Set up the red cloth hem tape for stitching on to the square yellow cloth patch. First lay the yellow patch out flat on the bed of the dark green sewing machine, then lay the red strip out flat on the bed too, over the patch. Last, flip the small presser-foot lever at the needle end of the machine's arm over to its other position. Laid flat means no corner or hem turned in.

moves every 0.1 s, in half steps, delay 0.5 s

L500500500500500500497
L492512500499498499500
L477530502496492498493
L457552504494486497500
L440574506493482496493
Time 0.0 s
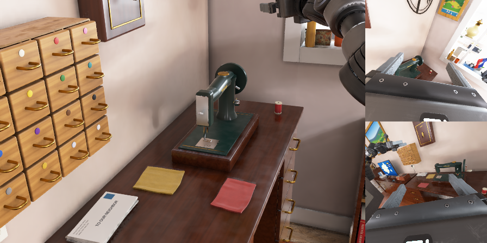C524 R686577588402507484484507598110e798616592 L566543532482512598597488519110e576551403

L430586505493480496500
L428592505490478495494
L430590505490478495500
L432588503490476495494
L432588503490478495500
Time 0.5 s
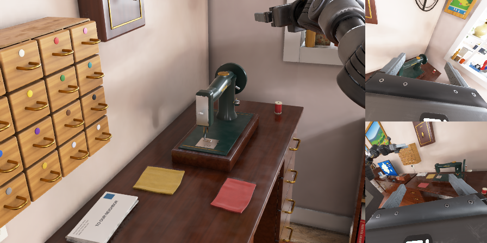C524 R687577588402507484484507598110e798616592 L560551532476515596596487526094e575552404

L432588503490478495493
L432590503490478495500
L431590502490478495494
L431590502490478495500
L432588503490476495493
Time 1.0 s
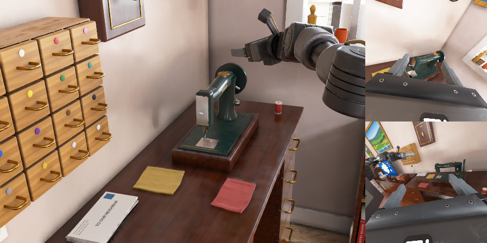C524 R686577588402507484484507598110e798616592 L541575533458524588588486546081e570556408

L432588503490476495500
L432588503490478495494
L432588503490478495500
L433586502490478495493
L433588502490478495500
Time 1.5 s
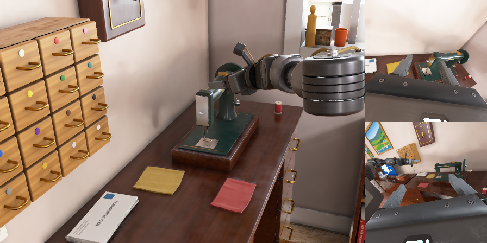C524 R686577588402507484484507598110e798616592 L522599534443533575576487563062e562560417

L433588502492478494494
L433586502492478494500
L435586501490478495493
L436586502490476495500
L433588502490476495494
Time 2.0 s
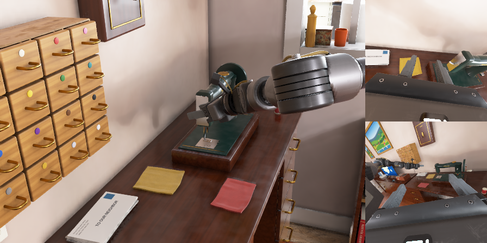C524 R686577588402507484484507598110e798616592 L504623535431542559561491579048e554565432

L435586503490478495500e490540583
L436588502492478494500e494542593
L443582504493482496500
L456574506494488497500
L467564506
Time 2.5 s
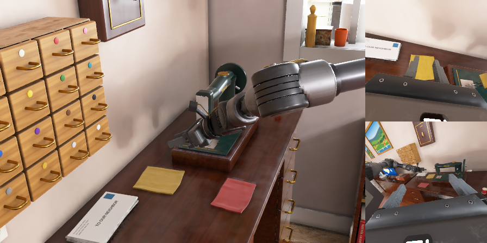C524 R686577588402507484484507598110e798616592 L486647535423549540543495590030e548575449

L476554506
L486538505
L494516503
hold
hold
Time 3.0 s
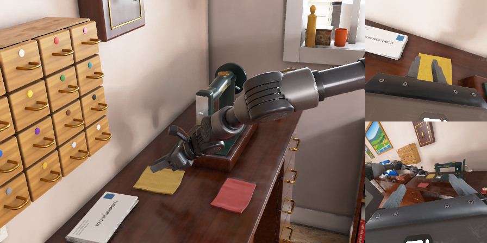C524 R686577588402507484484507598110e798616592 L471669536420554525529500596029e547587471

hold
hold
hold
L503504500
L506508500
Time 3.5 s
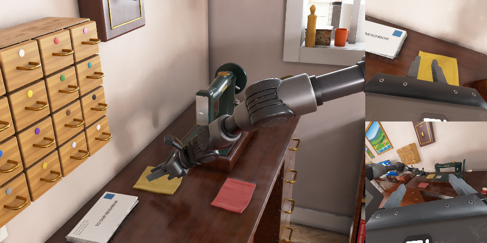C524 R686577588402507484484507598110e798616592 L468675537420554524529500596029e549593478

L506512500
L506512500
L506512500
L503510500
L503510500501500499500
L503510500
L500510500
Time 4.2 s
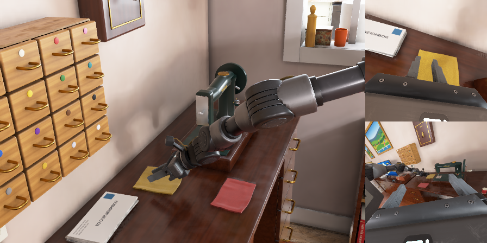C524 R686577588402507484484507598110e798616592 L469677537420554524529500596029e549594479

L500512500
L500512500
L500510500
L500510500
L500512500
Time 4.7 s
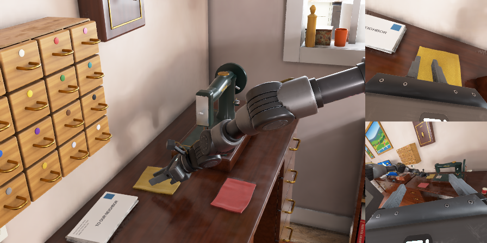C524 R686577588402507484484507598110e798616592 L470679537420555525529500596029e550596480

L500512500500500500497
L501512499
L500500500
hold
hold
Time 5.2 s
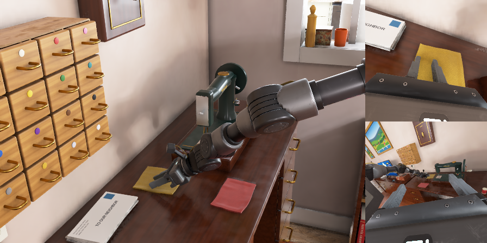C524 R686577588402507484484507598110e798616592 L470682537420555525529499596029e551598481

hold
hold
hold
L501504499
L501508499500500500490
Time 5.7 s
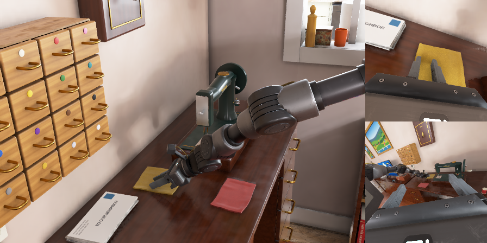C524 R686577588402507484484507598110e798616592 L470683537420554525529499596026e551599482

L500508497500500500490
L500506497499502499490
L499508496
L499508496499500499492
L499506496499500499492
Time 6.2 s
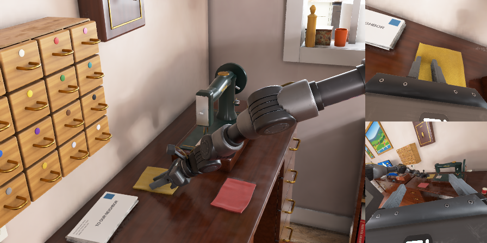C524 R686577588402507484484507598110e798616592 L470683537420554525529499596026e551599482

L499508499
hold
hold
L499484499
L499460499
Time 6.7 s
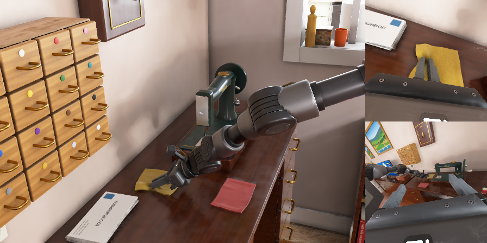C524 R687577588402507484484507598110e798616592 L470683536420554525529500596009e551600481

L500438506500500497495
L505426514499504496500
L509412524499506496500
L514404530497508494500
L530404527496508493500
L550414516496508493500
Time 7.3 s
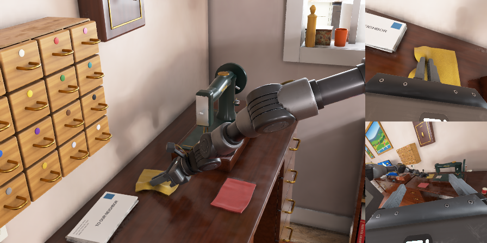C524 R686577588402507484484507598110e798616592 L470681536420554525530500595008e550596479

L576434503497508491500
L594454492499508493500
L601468485497506494500
L602476484497506494500
L604478482497506494500
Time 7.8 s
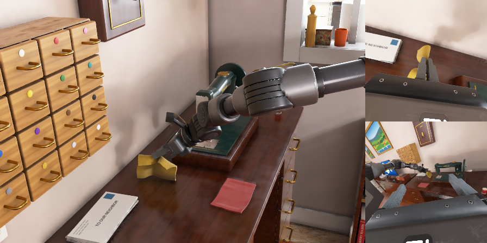C524 R686577588402507484484507598110e798616592 L473657542424559528535500594004e546582470

L607478485497506494500
L608480498496506493500
L603482516496506493500e491492546
L592486543497504497500e490502586
L580490568501502501500e497510620
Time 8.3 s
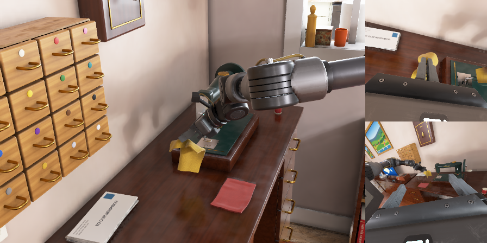C524 R686577588402507484484507598110e798616592 L497645540430564532541500591004e546574458

L566500586501502501500e502500637
L553500598501502504500e512482648
L546500599501502504500e522468641
L546500599501502504500e532464637
L545500598503502503500e542456627
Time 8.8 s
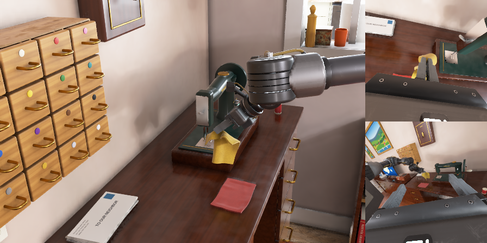C524 R686577588402507484484507598110e798615592 L524638542434567534546500589004e545572464

L545500601503502503500e554454622
L545498598501502504500e562458614
L545498598501504504500e563474600
L546498599503504503500
L542500598503502503500
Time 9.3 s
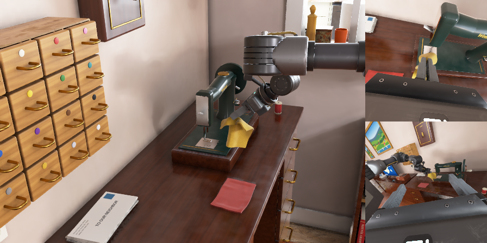C524 R686577588402507484484507598110e798616592 L539638567433564537548500588004e549568500

L531502597503502503500
L512504595503500503500
L480504581503492503500
L450506560501486501500
L440506545501484501500
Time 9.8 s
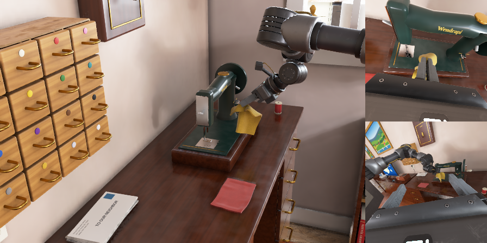C524 R686577588402507484484507598110e798616592 L550638594431561539550500587004e565560530

L449504528501488501500
L470502514
L489500502500498500500
L497500497
hold
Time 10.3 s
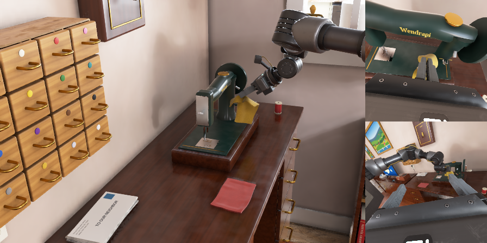C524 R687577588402507484484507598110e798616592 L551639616428559537546500589004e578565544

hold
hold
hold
hold
hold
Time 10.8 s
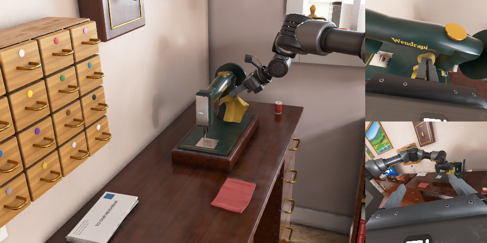C524 R686577588402507484484507598110e798616592 L542640621426558532540500592004e581568547

hold
hold
hold
hold
hold
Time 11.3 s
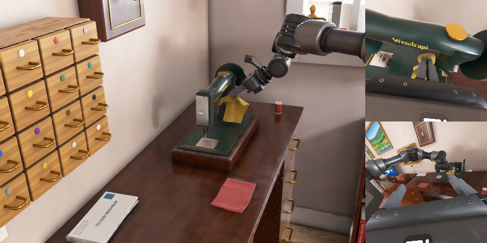C524 R686577588402507484484507598110e798616592 L542640621426558532540500592004e581568546

hold
hold
hold
hold
hold
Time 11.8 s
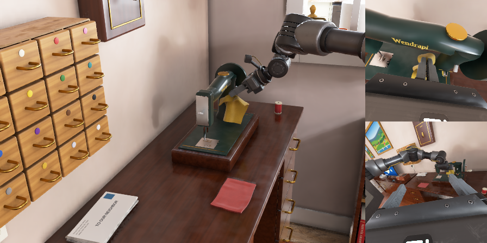C524 R686577588402507484484507598110e798616592 L542640621426559532540500592004e581568546

hold
hold
hold
L494512479
L487524460
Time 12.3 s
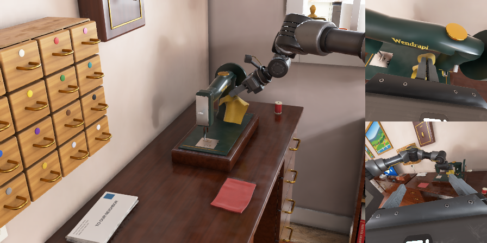C524 R686577588402507484484507598110e798616592 L542640621426558532540500592004e581568546

L482536446
L479538443
L478544441
L477548443
L475552441
L475550444
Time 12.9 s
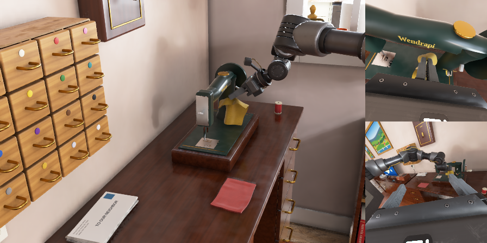C524 R687577588402507484484507598110e798616592 L541642617425558532540500592004e578568544

L476546448
L479544451
L484538463
L491534476e487526477
L497526494e496524490
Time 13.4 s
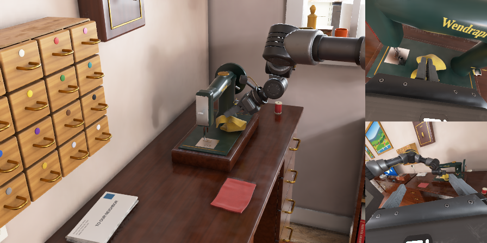C524 R686577588402507484484507598110e798616592 L535654601425558532540500592004e568573534

L503520506500500500524e504520502
L504512510e508510509
L504504507e507504507
L503498506
L503500503
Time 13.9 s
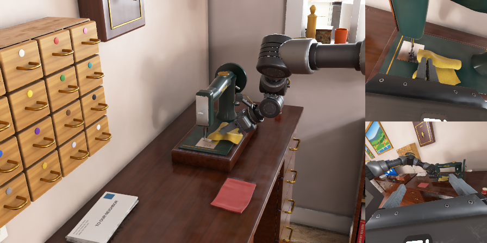C524 R686577588402507484484507598110e798616592 L530665590426558532540500592004e563579526

L500506500
L497514494
L491510478
L483508461
L479506454
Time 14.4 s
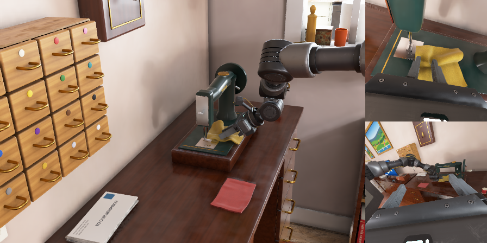C524 R686577588402507484484507598110e798616592 L531668592425558532540500592028e564582527

L479500454e473498457
L488482467e476494460
L502462479e478484468
L518444475
L530440461
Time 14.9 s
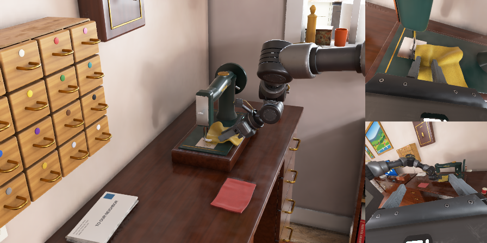C524 R687577588402507484484507598110e798616592 L530669588425558533540500592028e562582524

L528446460
L522460468e493480493
L512480483e504486504
hold
hold
